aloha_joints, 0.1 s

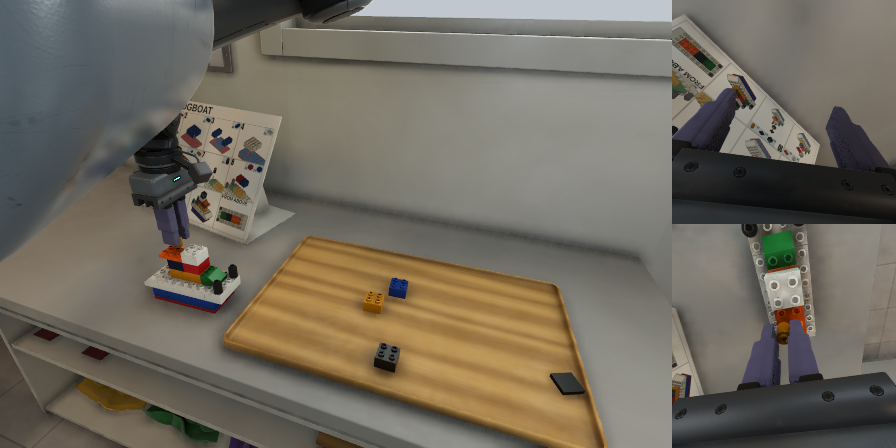R joints 85 5 -109 88 -70 -4 107, 427 14 122, 0 0 -100, -91 41 0, 14. L joints 43 -10 -3 66 -16 -110 24, 632 113 209, 0 0 -100, 0 100 0, 94. Torso joints 683. Base. Camera -158 -197 451, 87 -10 -47, -11 -99 2
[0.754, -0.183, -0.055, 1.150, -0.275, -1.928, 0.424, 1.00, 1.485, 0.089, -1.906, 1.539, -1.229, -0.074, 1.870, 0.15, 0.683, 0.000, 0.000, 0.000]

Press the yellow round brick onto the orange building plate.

[0.753, -0.183, -0.055, 1.150, -0.275, -1.928, 0.424, 1.00, 1.476, 0.088, -1.911, 1.531, -1.221, -0.080, 1.863, 0.00, 0.683, 0.000, 0.000, 0.000]
